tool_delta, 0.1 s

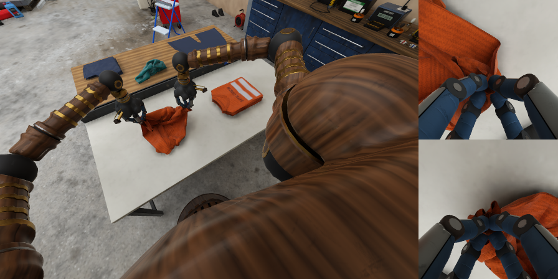R -134 657 618, -4 100 5, -83 0 -56, 4, tips 0 -10 179, 12 0 179, -1 14 179, -15 2 179. L -413 665 506, -4 100 6, -83 0 -56, 7, tips 0 13 180, 12 0 182, 1 -14 181, -14 1 181. Base. Head -34 60. Camera 839, 0 87 49, 100 0 0

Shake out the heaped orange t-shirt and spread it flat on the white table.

R497496474501493500496t500531477i458499464m501458466r543498465 L504519468500495500493t500467476i453500459m499548460r548500460 B500500500
